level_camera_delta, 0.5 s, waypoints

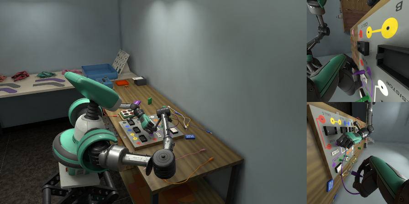R 99 663 1209, 60 64 48, -62 -1 78, 0, tips 19 35 106, 19 56 108, 6 45 62, -10 44 55, -22 42 50. L 7 809 1298, 76 65 -1, 1 0 100, 0, tips 16 -35 106, 19 -55 107, 7 -45 63, -10 -42 56, -22 -42 51. Base. Camera 1667, 0 41 91, 100 0 0

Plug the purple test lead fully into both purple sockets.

R500500500500500500499t501507496i501493496m500499500r500500500l501499501 L494501504500500500499t504482490i503516490m500500500r500500500l500500501 B500500500
